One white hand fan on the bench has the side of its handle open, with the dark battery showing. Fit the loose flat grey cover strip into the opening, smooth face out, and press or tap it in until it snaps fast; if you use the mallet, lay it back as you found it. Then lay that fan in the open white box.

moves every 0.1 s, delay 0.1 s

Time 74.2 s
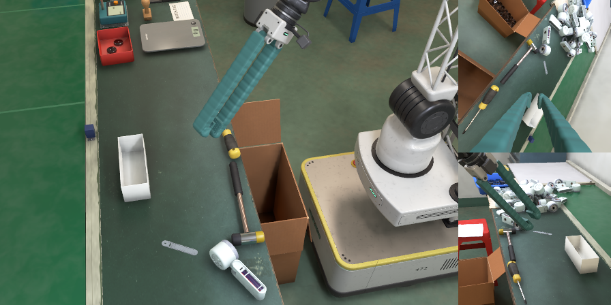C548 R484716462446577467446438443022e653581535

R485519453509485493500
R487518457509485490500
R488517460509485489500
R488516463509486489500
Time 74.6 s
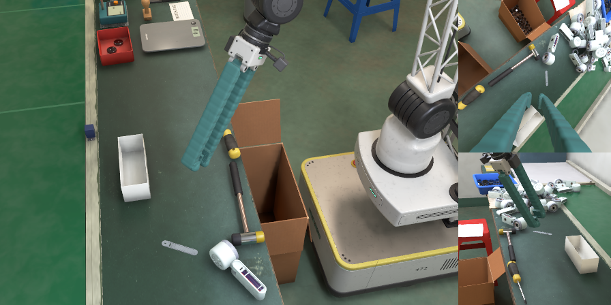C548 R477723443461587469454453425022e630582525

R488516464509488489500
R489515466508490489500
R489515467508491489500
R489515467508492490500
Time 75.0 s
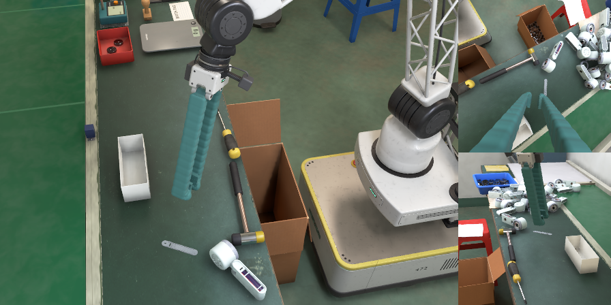C548 R472730428482596478461472412022e603588510

R489516468507494490500
R490515469505496489500
R490515471504496489500
R492520476505497489500
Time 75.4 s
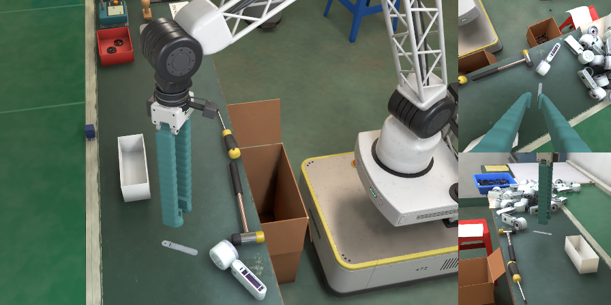C548 R467736414499599488465488407022e579599493

R495526483505498488500
R497523490504499490500
R498511497502500494500
hold
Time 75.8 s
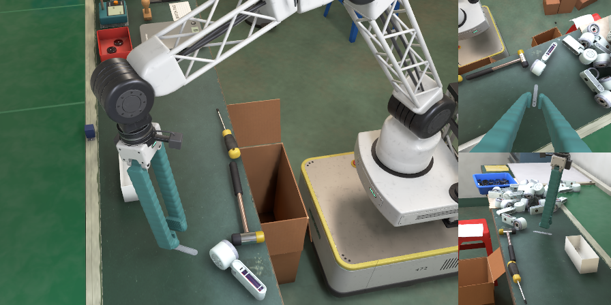C548 R465745408515599495467501405022e559614479

hold
hold
R496513500499500501500
R493525501
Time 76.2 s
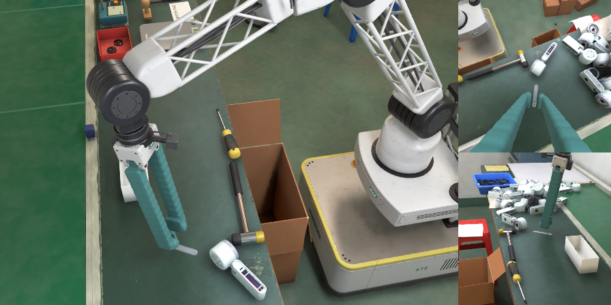C548 R465745408515599495467501406022e557615478

R494526501
R498516500
R500510500
R500507500
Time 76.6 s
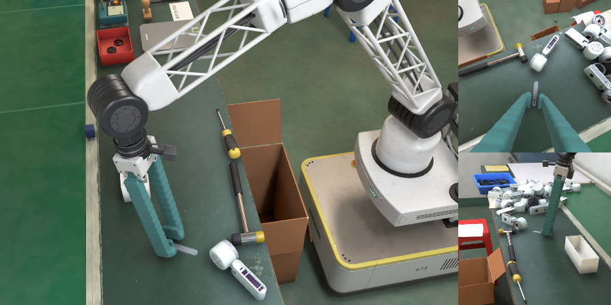C548 R463754408515599495467500406022e554617478

hold
hold
R500505500500500500490
R500505500500500500490
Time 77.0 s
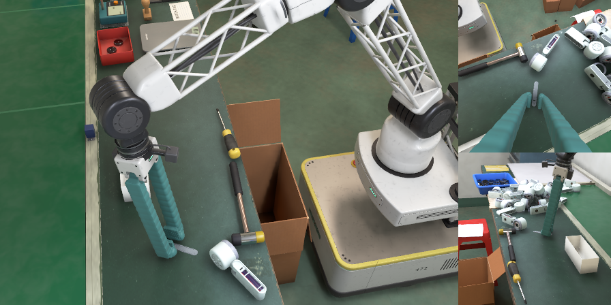C548 R463755408514599495467500406022e555617478

R500505500500500500490
hold
hold
R500505500499500499492
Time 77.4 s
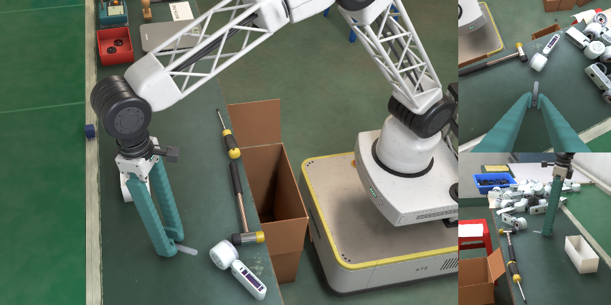C548 R463755408514599495467500406013e555617477

hold
R499505499
R499505498500499500497
hold
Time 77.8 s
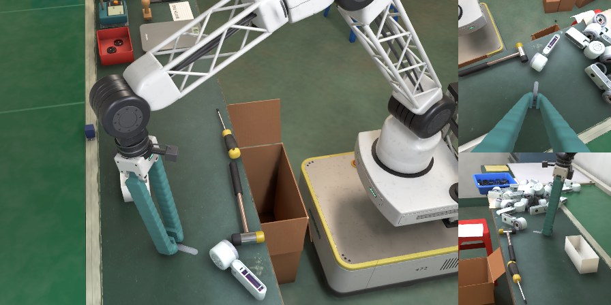C548 R463755409514599495467500406007e555617478

hold
hold
R500499499
R500487499
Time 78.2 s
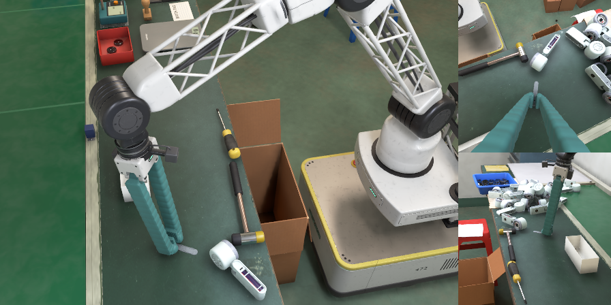C548 R463755409514599495467500405005e555617477

R500482500
R500488500
R500498500
hold
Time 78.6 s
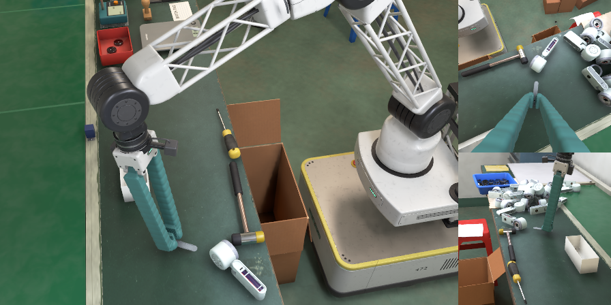C548 R463750408514599495468500405004e556616478

hold
R499498503499496503500
R498495505499491506500
R498491507499487509500
R497492508499485511500
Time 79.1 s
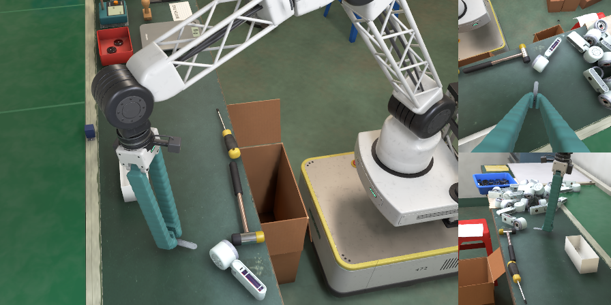C548 R463749409511599495474498404004e558614479

R497491509499484512500
R497491509499484512500
R497491509499484512500
R496491508499484512500
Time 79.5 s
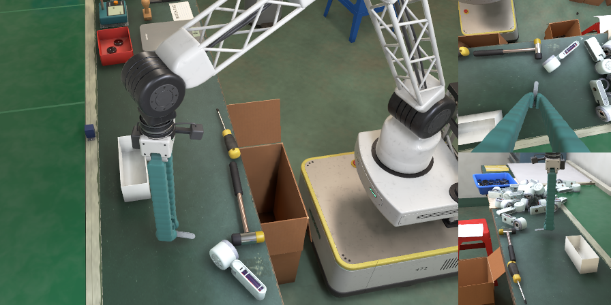C548 R462746412498600494494494400004e571605485

R497492508499484511500
R497492508499485511500
R497491508499485512500
R497491508499484512500
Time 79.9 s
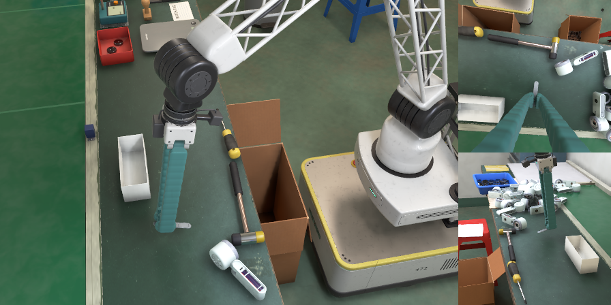C548 R460742416481598489521493403004e583598492

R497492508498485512500
R497493507497487513500
R498494506496490515500
R498496504494492517500
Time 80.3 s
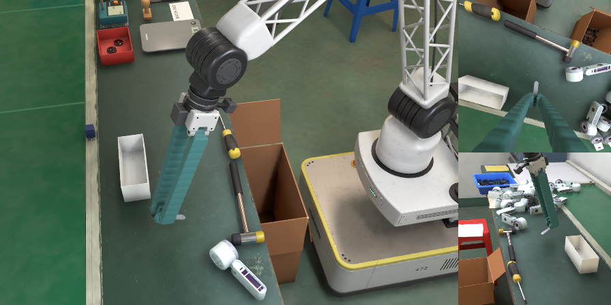C548 R459739419467593481543497410004e595592501

R499498503493495517500
R500499502491497517500
R500500500490499517500
R500500500490500517500
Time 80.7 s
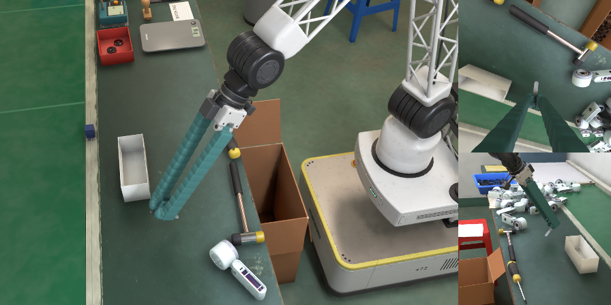C548 R458738420450581471551500414004e608587509

R500501499490501516500
R500501500490501516500
R499501499491503516500
R499500498492505516500
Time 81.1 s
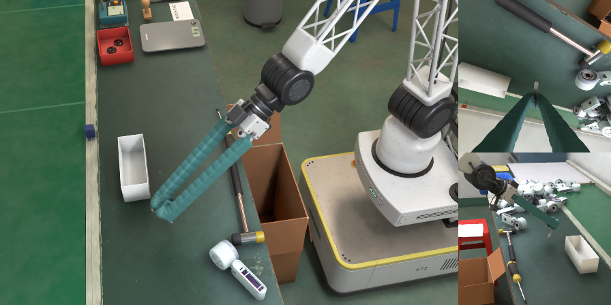C548 R458739421430559459550500414004e610586511

R498500499492507516500
R498501499492508516500
R498501499492508516500
R498501498493508516500
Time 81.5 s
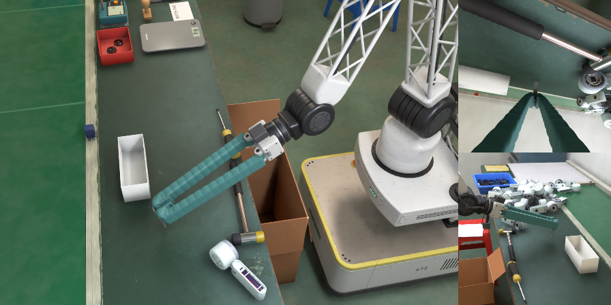C548 R458739420416537461542500409004e601590500

R498503498494507515500
R498504498494506515500
R497504498494505514500
R497506498495505514500
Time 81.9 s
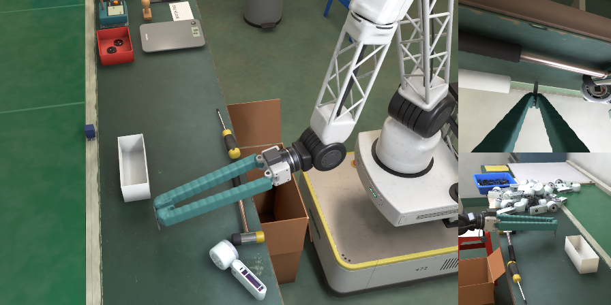C548 R458740420407515467534500406004e585601479

R498505498495504514500
R499505498496503510500
hold
hold
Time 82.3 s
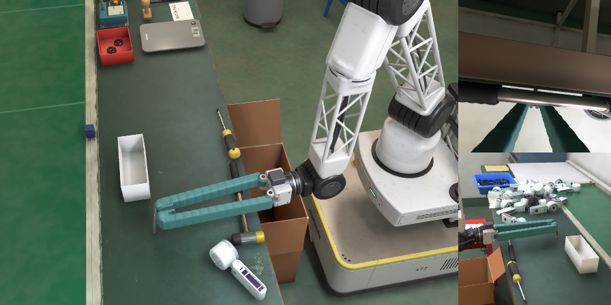C548 R457742419404500471529500404004e570616460

R498501499500500501500
R499500499
R499499500500500500519
R500499500
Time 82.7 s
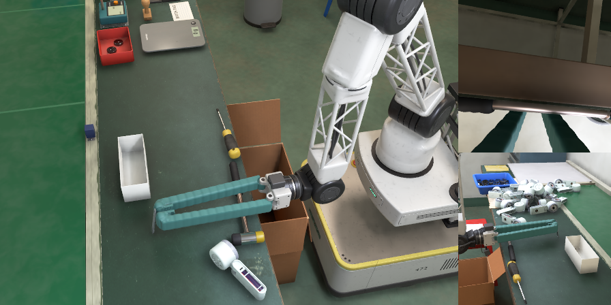C548 R457742419404496472528500404004e568618458

hold
hold
hold
hold
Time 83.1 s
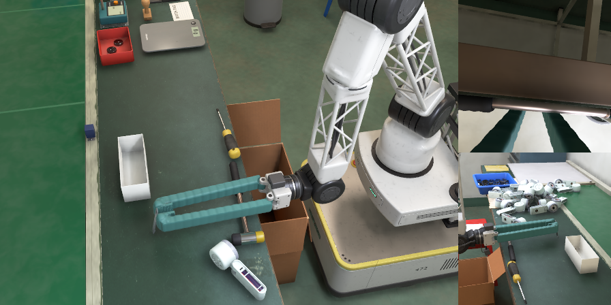C548 R457742419404497472528500404017e568617458

hold
R500498500501499496500
R500496501503498491500
R501495502504496488500
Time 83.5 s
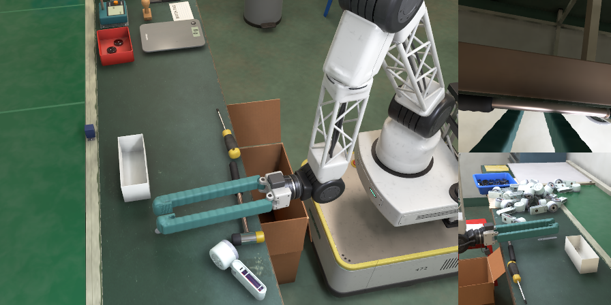C548 R457742419404498471529500404025e570616460

R502497501505495486500
R502497501506495485500
R502496499507493484500
R501498499507492483500
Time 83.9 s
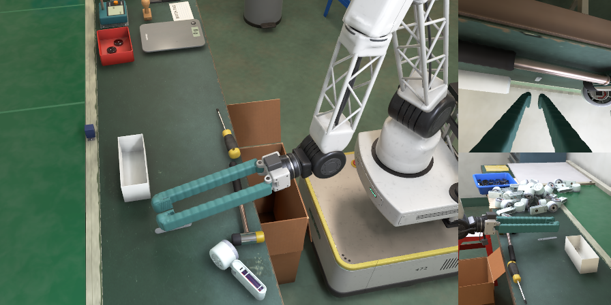C548 R457740419407516467534501406025e585600480

R501499500507491483500
R501500500508491483500
R501501500509492483500
R502502501509493483500
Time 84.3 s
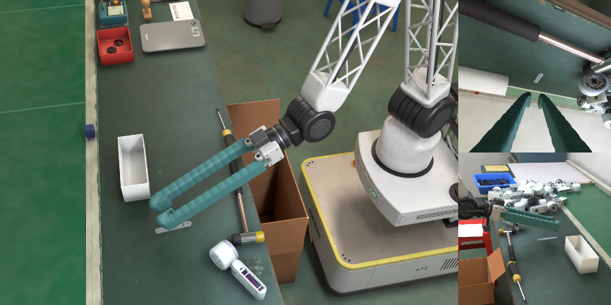C548 R457740419418539459545501411025e601590501

R502504501509495482500
R502504503509497482500
R503505502510499483500
R504504503510500484500
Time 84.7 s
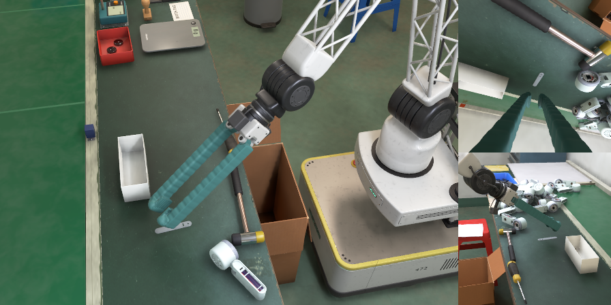C548 R458741419433563460551500414025e609586510

R505505501510500483500
R504505502510501483500
R504506501509503484500
R503507501509505484500
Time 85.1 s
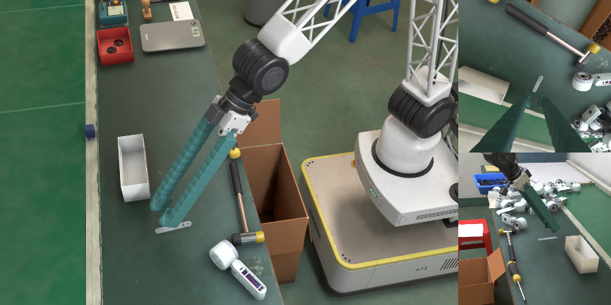C548 R459742420451582471551500414025e605588507

R502507501508507484500
R501508500507509485500
R501507500506510486500
R501507500506510487500
